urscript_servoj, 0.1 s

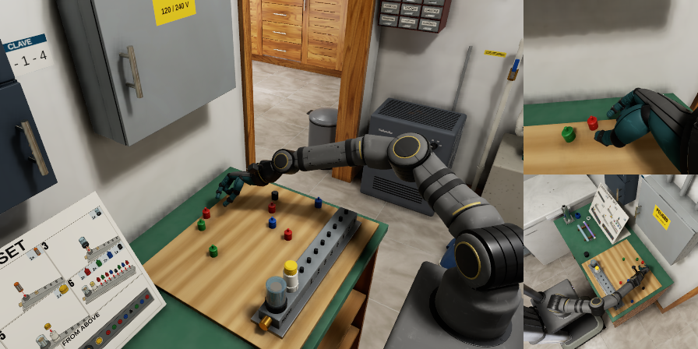R joints 45 74 58 66 -27 17 24, 709 -33 888, 26 69 -67, 92 -39 -4, 18, tips 13 18 105, 13 61 106, 5 36 62. Torso joints 531. Base. Camera 113 639 1579, 47 -68 -57, -83 -55 -2
servoj([0.7794, 1.3000, 1.0135, 1.1519, -0.4663, 0.2882, 0.4122])
rq_move(197)
set_thumb([0.013, 0.018, 0.105])
set_index([0.013, 0.061, 0.106])
set_middle([0.005, 0.036, 0.062])
set_torso([0.531])
set_base([0.000, 0.000, 0.0000])

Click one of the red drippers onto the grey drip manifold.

servoj([0.7243, 1.3391, 0.9976, 1.0422, -0.4588, 0.3001, 0.4194])
set_base([0.000, 0.000, 0.0004])
